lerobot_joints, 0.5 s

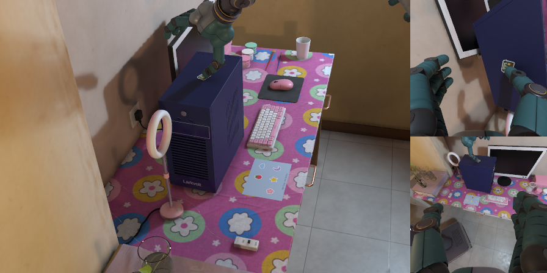R joints 27 16 -1 124 55 48 -41, 597 -203 1375, 37 73 -57, 86 -50 -8, 202, tips 0 -119 232, 37 116 235, 0 116 235, -37 116 235. L joints -14 51 -35 92 64 -3 -51, 940 387 1227, 62 23 -75, -71 -26 -66, 156, tips 0 91 233, 37 -93 234, 0 -93 234, -37 -93 234. Torso joints 382. Camera -458 996 2009, 73 -33 -61, -46 -89 -7
{"right_j1.pos": 27.1, "right_j2.pos": 16.0, "right_j3.pos": -0.6, "right_j4.pos": 124.1, "right_j5.pos": 55.3, "right_j6.pos": 48.2, "right_j7.pos": -41.4, "right_grip.pos": 100, "right_thumb_x.pos": 0.0, "right_thumb_y.pos": -119.1, "right_thumb_z.pos": 232.1, "right_index_x.pos": 36.8, "right_index_y.pos": 116.4, "right_index_z.pos": 234.7, "right_middle_x.pos": 0.0, "right_middle_y.pos": 116.4, "right_middle_z.pos": 234.7, "right_ring_x.pos": -36.8, "right_ring_y.pos": 116.4, "right_ring_z.pos": 234.7, "left_j1.pos": -13.6, "left_j2.pos": 51.0, "left_j3.pos": -34.6, "left_j4.pos": 92.0, "left_j5.pos": 63.8, "left_j6.pos": -2.8, "left_j7.pos": -50.9, "left_grip.pos": 77, "left_thumb_x.pos": 0.0, "left_thumb_y.pos": 91.3, "left_thumb_z.pos": 232.6, "left_index_x.pos": 36.8, "left_index_y.pos": -92.8, "left_index_z.pos": 234.5, "left_middle_x.pos": 0.0, "left_middle_y.pos": -92.8, "left_middle_z.pos": 234.5, "left_ring_x.pos": -36.8, "left_ring_y.pos": -93.3, "left_ring_z.pos": 234.2, "t1.pos": 382.2}

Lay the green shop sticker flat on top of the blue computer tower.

{"right_j1.pos": 27.1, "right_j2.pos": 15.9, "right_j3.pos": -0.6, "right_j4.pos": 124.1, "right_j5.pos": 55.2, "right_j6.pos": 48.4, "right_j7.pos": -41.3, "right_grip.pos": 100, "right_thumb_x.pos": 0.0, "right_thumb_y.pos": -119.0, "right_thumb_z.pos": 232.1, "right_index_x.pos": 36.8, "right_index_y.pos": 116.3, "right_index_z.pos": 234.7, "right_middle_x.pos": 0.0, "right_middle_y.pos": 116.3, "right_middle_z.pos": 234.7, "right_ring_x.pos": -36.8, "right_ring_y.pos": 116.3, "right_ring_z.pos": 234.7, "left_j1.pos": -23.4, "left_j2.pos": 63.5, "left_j3.pos": -57.1, "left_j4.pos": 83.6, "left_j5.pos": 63.2, "left_j6.pos": 18.5, "left_j7.pos": -36.0, "left_grip.pos": 81, "left_thumb_x.pos": 0.0, "left_thumb_y.pos": 100.2, "left_thumb_z.pos": 231.1, "left_index_x.pos": 36.9, "left_index_y.pos": -92.6, "left_index_z.pos": 234.2, "left_middle_x.pos": 0.0, "left_middle_y.pos": -92.6, "left_middle_z.pos": 234.2, "left_ring_x.pos": -36.9, "left_ring_y.pos": -93.6, "left_ring_z.pos": 234.2, "t1.pos": 381.6}
